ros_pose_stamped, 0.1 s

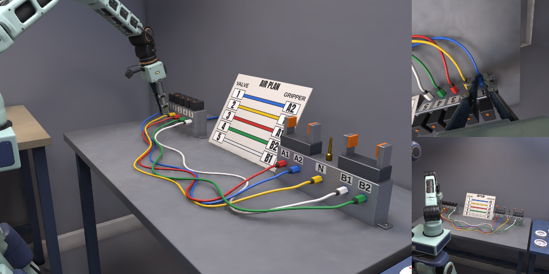R 647 298 72, 26 0 -96, 1 100 0, 15. Base. Camera 19 -992 422, 51 80 -31, 84 -54 0
pose: {position: {x: 0.6467, y: 0.2975, z: 0.0716}, orientation: {x: 0.007, y: 0.991, z: -0.002, w: 0.133}}
gripper: {position: 0.0154}
base: {forward: 0.0000, left: 0.0000, turn_left: 0.000}

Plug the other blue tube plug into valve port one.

pose: {position: {x: 0.6589, y: 0.2981, z: 0.0716}, orientation: {x: 0.007, y: 0.991, z: -0.001, w: 0.136}}
gripper: {position: 0.0000}
